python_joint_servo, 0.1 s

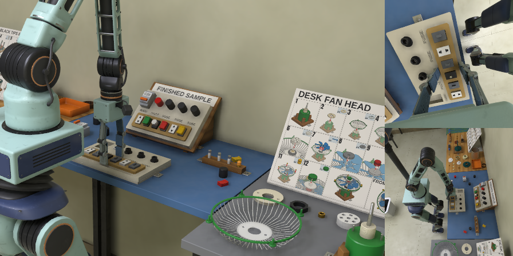R joints 5 31 6 141 -22 9 -67, 329 6 46, 0 0 -100, -100 0 0, 59. Torso joints 401. Base. Camera -805 -987 704, 79 50 -35, 54 -84 5
arm.servo_j([0.084, 0.541, 0.111, 2.458, -0.389, 0.155, -1.176])
arm.gripper.move(0.059)
torso.move(0.401)
base.move(0.000, 0.000, 0.000)

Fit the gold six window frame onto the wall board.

arm.servo_j([0.087, 0.539, 0.113, 2.457, -0.387, 0.160, -1.176])
arm.gripper.move(0.070)
